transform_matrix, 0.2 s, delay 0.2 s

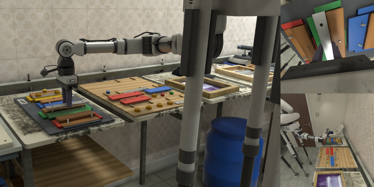R 692 286 61, 1 0 -100, 100 0 1, 29. Base. Camera -467 753 478, 78 -56 -29, -58 -82 3
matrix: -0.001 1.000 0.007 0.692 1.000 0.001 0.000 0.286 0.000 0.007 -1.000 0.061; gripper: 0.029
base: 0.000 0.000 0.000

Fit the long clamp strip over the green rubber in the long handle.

matrix: -0.010 1.000 0.007 0.691 1.000 0.010 0.000 0.285 0.000 0.007 -1.000 0.053; gripper: 0.000
